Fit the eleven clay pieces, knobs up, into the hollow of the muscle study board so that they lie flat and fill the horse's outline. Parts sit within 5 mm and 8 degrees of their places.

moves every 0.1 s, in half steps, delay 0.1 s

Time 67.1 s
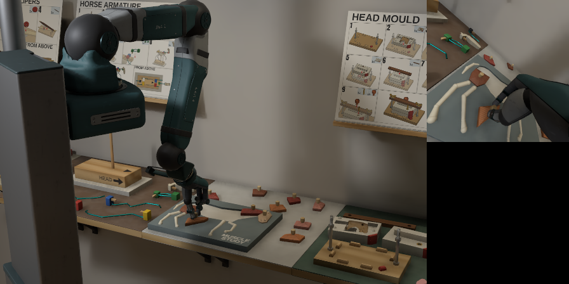C518 R487690682500600500562500578003t515533624i516557626m506544571e488553676

R502480501i501496499
R506478500
R525484506498502499500t500503499i500497499
R546494512498506499500t500502499
R573498520499508498500i500498499m500499501
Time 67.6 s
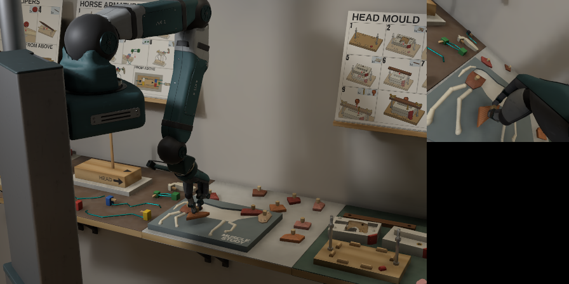C518 R490686683501600499563500578002t515533624i516557626m507544569e490548675

R592498522497510497500
R604500523497510497500t501505499i501497499
R606500524497508497500i501496499
R595498523497506497500m500500499
R578498518497504497500t500504499
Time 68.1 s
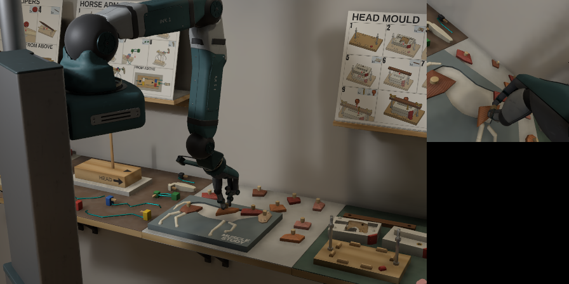C518 R514686689503600497569501573002t515533624i516557626m507543570e497545667

R551500509499504498500
R528502504
R510504501
R504506499
R501506498
